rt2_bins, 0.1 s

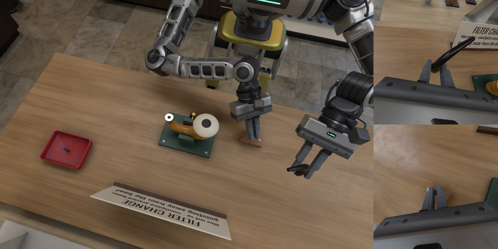R 461 65 41, 55 39 -74, 58 -82 0, 8. L 572 164 158, 71 -18 -68, -24 -97 0, 22. Camera 763 -70 679, -40 -11 -91, -27 96 1

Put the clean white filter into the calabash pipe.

0 128 128 133 128 128 128 239 128 128 128 128 128 128 254
